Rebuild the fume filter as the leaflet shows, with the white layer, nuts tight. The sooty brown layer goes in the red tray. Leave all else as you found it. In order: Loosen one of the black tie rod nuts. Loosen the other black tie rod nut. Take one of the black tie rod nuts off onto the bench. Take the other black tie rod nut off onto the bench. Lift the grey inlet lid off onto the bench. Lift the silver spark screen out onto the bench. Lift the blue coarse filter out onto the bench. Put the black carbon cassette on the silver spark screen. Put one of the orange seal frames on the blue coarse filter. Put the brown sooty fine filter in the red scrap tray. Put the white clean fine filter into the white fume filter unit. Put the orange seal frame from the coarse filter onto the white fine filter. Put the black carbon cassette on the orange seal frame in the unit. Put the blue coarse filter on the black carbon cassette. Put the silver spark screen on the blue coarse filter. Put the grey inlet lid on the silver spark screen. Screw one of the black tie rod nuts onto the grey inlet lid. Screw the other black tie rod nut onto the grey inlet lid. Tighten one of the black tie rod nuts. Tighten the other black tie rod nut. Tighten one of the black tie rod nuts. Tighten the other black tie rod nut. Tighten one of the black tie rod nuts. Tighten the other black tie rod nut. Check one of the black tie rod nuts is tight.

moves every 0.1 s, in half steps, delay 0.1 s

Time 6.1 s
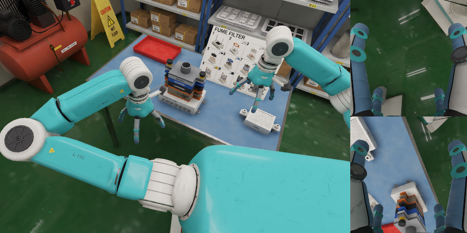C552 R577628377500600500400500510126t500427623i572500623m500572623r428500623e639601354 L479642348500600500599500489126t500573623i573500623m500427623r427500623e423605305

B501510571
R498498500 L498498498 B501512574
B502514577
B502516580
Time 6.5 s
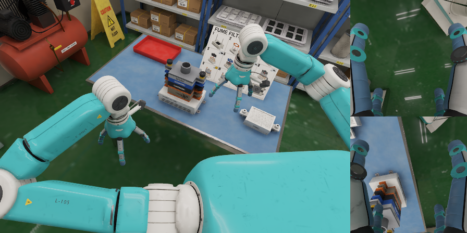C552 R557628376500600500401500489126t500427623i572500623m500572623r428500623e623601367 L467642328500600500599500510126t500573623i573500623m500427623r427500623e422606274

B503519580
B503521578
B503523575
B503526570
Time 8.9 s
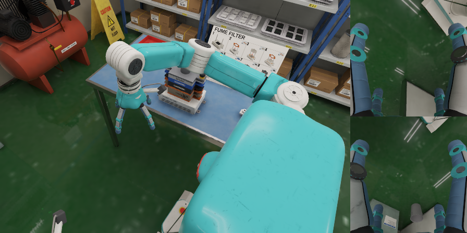C552 R473628349500600500443500418126t500427623i572500623m500572623r428500623e523601393 L451642249500600500557500582126t500573623i573500623m500427623r427500623e462605180

B556548493
B561547494
B564547495
B566546496
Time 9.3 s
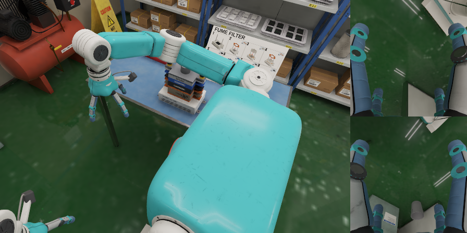C552 R450628360500600500447500415126t500427623i572500623m500572623r428500623e498601406 L432642260500600500554500584126t500573623i573500623m500427623r427500623e446605191

B568546496
B567546495
B565545494
L504498499 B561545493
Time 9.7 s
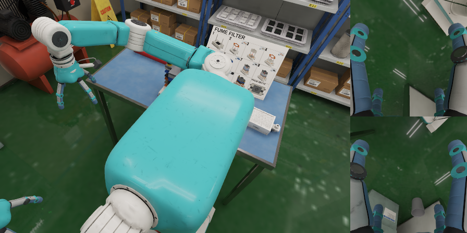C552 R422628372500600500451500413126t500427623i572500623m500572623r428500623e467601420 L408642270500600500550500587126t500573623i573500623m500427623r427500623e426605202

B557545492
B552544491
B545544489
B538544487
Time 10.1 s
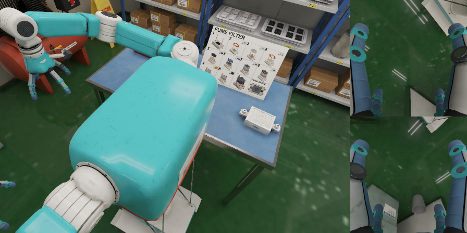C552 R397628380500600500455500411126t500427623i572500623m500572623r428500623e441601431 L388642279500600500546500589126t500573623i573500623m500427623r427500623e408605211

B531544485
B522544483
B512544481
hold
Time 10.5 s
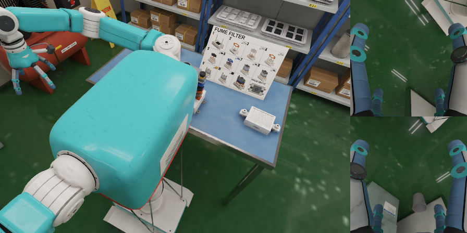C552 R384628385500600500457500410126t500427623i572500623m500572623r428500623e426601436 L377642283500600500544500590126t500573623i573500623m500427623r427500623e399605216

R506496499
hold
hold
hold
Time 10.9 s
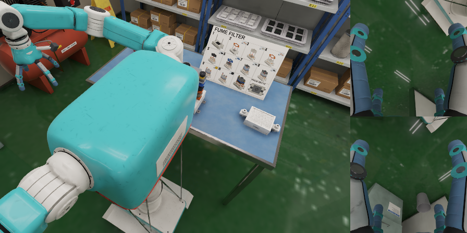C552 R386628389500600500452500412126t500427623i572500623m500572623r428500623e430601438 L374642287500600500548500588126t500573623i573500623m500427623r427500623e392605219

hold
hold
hold
hold
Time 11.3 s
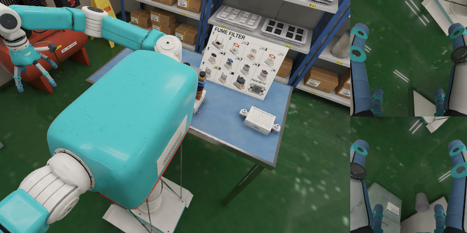C552 R385628387500600500454500411126t500427623i572500623m500572623r428500623e429601437 L375642286500600500547500588126t500573623i573500623m500427623r427500623e394605218

hold
B500500499
B500500495
B500500489
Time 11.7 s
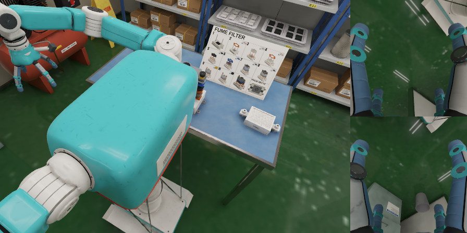C552 R385628388500600500454500411126t500427623i572500623m500572623r428500623e429601437 L375642286500600500547500588126t500573623i573500623m500427623r427500623e394605218

B501500481
B501499475
B501499469
L500498500 B501498464
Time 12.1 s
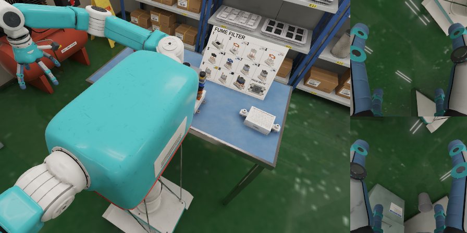C552 R387628391500600500450500414126t500427623i572500623m500572623r428500623e433601439 L372642290500600500551500586126t500573623i573500623m500427623r427500623e388605222

R501498502 B501497459
L501498502 B501496453
B502494448
B503493443
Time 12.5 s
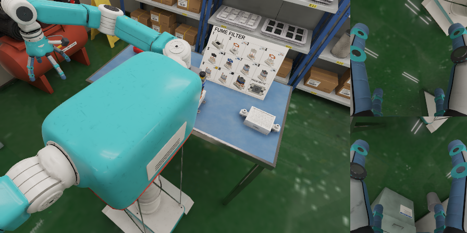C552 R392628401500600500440500420126t500427623i572500623m500572623r428500623e444601443 L366642302500600500561500580126t500573623i573500623m500427623r427500623e374605233

R501498502 B502491440
B502490437
L502498499 B502488433
B503485431
